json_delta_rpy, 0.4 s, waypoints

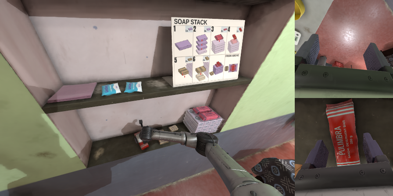R 596 -337 54, 48 -12 -87, -24 -97 0, 74. L 486 388 409, 0 0 -100, 0 -100 0, 94. Head -42 33. Camera 226 -60 715, 62 -57 -54, -67 -74 0

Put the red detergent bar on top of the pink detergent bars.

{"right": {"position": {"x": -0.2, "y": -0.4, "z": -32.0}, "rotation": {"roll": 0.0, "pitch": -0.2, "yaw": -0.1}}, "left": {"position": {"x": 0.3, "y": -0.6, "z": -0.3}, "rotation": {"roll": 0.0, "pitch": 0.0, "yaw": -0.2}}}
